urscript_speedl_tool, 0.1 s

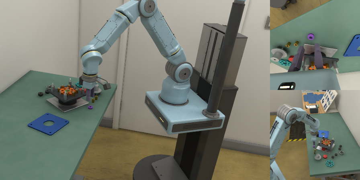R -137 631 1176, 0 100 0, -30 0 -96, 30. Base. Camera 692, 5 44 90, 99 -11 0

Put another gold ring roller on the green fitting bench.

speedl(in_tool([-0.094, -0.025, -0.157, 0.00, 0.00, 0.00]), a=5)
rq_move(190)
set_base([0.000, 0.000, 0.00])
